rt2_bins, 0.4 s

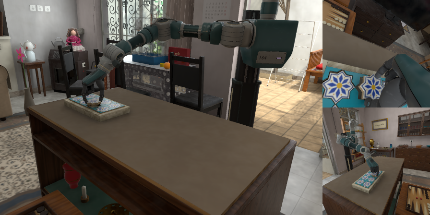R 201 -798 890, 0 0 -100, 40 -92 0, 30, tips 15 15 125, 15 75 125, 7 45 62, -10 42 56, -22 41 51. Base. Camera 1244 -551 1229, -94 5 -33, 4 100 3

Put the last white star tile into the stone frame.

0 128 128 126 128 128 128 215 128 128 128 128 128 128 128 128 128 128 128 128 128 128 128 128 128 128
